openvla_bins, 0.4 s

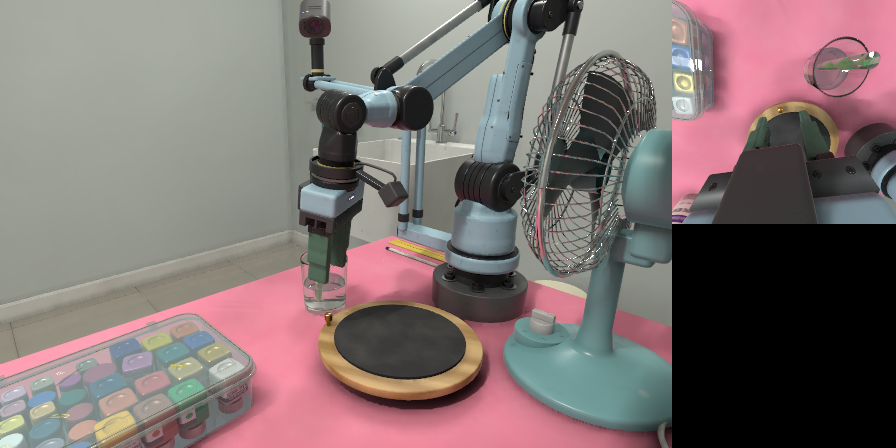R -12 58 612, -8 91 40, 44 -33 84, 44. Camera 365, -1 -95 -30

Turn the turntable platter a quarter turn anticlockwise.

128 147 131 112 119 109 119
